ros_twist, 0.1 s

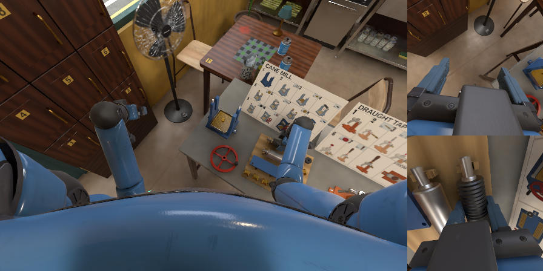R 473 -385 840, 0 0 -100, 91 -42 0, 43. L 446 313 1124, 55 15 -82, 26 -97 0, 94. Base. Camera 93 3 1707, 43 3 -90, 7 -100 0

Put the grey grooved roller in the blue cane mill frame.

right_twist: {linear: {x: 0.034, y: 0.084, z: 0.205}, angular: {x: 0.00, y: 0.00, z: 0.00}}
right_gripper: {position: 0.033}
left_twist: {linear: {x: 0.000, y: 0.000, z: 0.000}, angular: {x: 0.00, y: 0.00, z: 0.00}}
left_gripper: {position: 0.094}
cmd_vel: {linear: {x: 0.000, y: 0.000}, angular: {z: 0.00}}
